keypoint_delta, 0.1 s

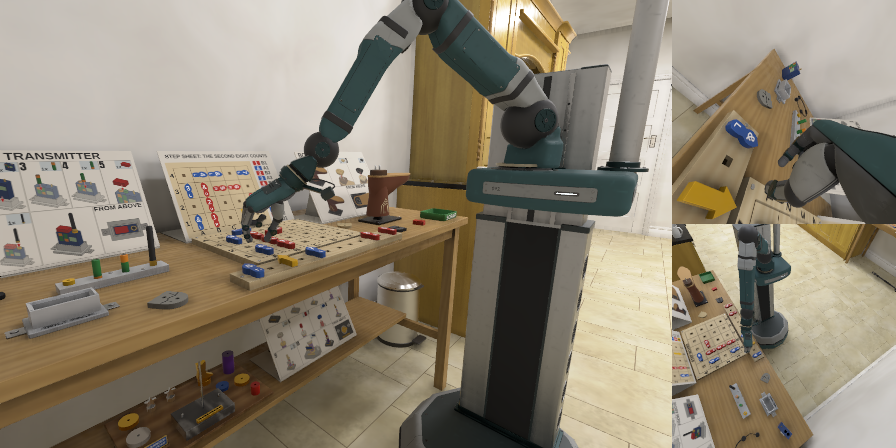R -171 188 734, -23 93 27, -86 -7 -50, 13, tips 16 27 125, 15 67 125, 6 43 74. Base. Camera 250, 0 21 98, 100 -1 0

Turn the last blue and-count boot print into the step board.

R510508461480492509492494507t500500500i500500500m500500500 B500500500
